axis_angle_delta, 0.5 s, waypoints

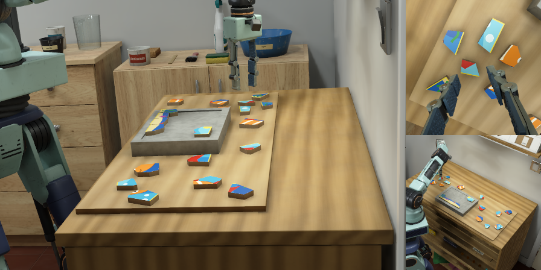R 382 560 86, -2 -1 -100, -23 -97 2, 50. Base. Camera 1460 -954 491, -61 74 -29, 78 62 -7

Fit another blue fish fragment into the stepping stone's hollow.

position: 0.4 1.1 -0.4; rotation: 0.41 -0.41 0.81 1.9
base: 0.0 0.0 0.0
